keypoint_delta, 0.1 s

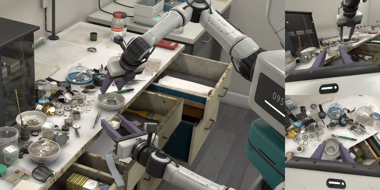R -48 778 1541, -32 82 48, 84 0 55, 57. L -30 783 1313, -54 0 84, 84 0 54, 53. Camera 850, 4 46 89, 100 -8 0

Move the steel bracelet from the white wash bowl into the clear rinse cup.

R500514503503500500495500496 L500500500496500498504500502
